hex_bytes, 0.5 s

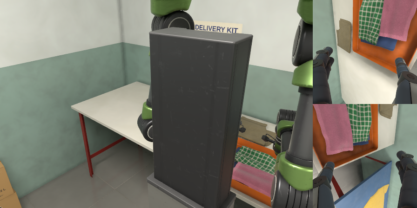R 538 655 840, 43 75 50, 50 -66 56, 126, tips 0 -75 145, 12 73 147, -12 74 146. L 358 654 1004, 43 75 50, -49 66 -56, 126, tips 0 75 146, 12 -74 147, -12 -74 146. Base. Camera 1704, -1 43 90, 100 2 0

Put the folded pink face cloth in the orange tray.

8088078007EE8068020008008008008008008008008008007FD7FC7F7800800800000800800800800800800800800800800800800
